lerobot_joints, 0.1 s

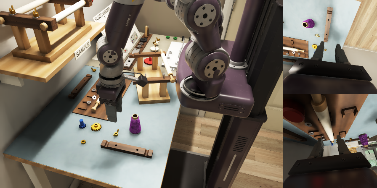R joints -2 64 5 93 -103 -46 25, 486 -14 58, 2 70 -71, -100 3 0, 45. L joints 26 21 -2 137 -1 24 -26, 312 316 200, -1 0 -100, 0 100 0, 38. Torso joints 732. Base. Camera 101 801 700, 19 -76 -63, -97 -26 1
{"right_j1.pos": -2.3, "right_j2.pos": 64.0, "right_j3.pos": 4.7, "right_j4.pos": 93.3, "right_j5.pos": -103.3, "right_j6.pos": -46.3, "right_j7.pos": 25.0, "right_grip.pos": 48, "left_j1.pos": 26.5, "left_j2.pos": 20.6, "left_j3.pos": -2.1, "left_j4.pos": 137.5, "left_j5.pos": -0.9, "left_j6.pos": 24.2, "left_j7.pos": -25.6, "left_grip.pos": 40, "t1.pos": 732.0, "forward.pos": 0.0, "left.pos": 0.0, "turn_left.pos": 0.0}

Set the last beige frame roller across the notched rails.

{"right_j1.pos": -3.6, "right_j2.pos": 67.7, "right_j3.pos": 5.5, "right_j4.pos": 90.4, "right_j5.pos": -100.8, "right_j6.pos": -45.6, "right_j7.pos": 23.0, "right_grip.pos": 48, "left_j1.pos": 26.5, "left_j2.pos": 20.6, "left_j3.pos": -2.1, "left_j4.pos": 137.5, "left_j5.pos": -0.9, "left_j6.pos": 24.2, "left_j7.pos": -25.6, "left_grip.pos": 40, "t1.pos": 732.0, "forward.pos": 0.0, "left.pos": 0.0, "turn_left.pos": 0.0}
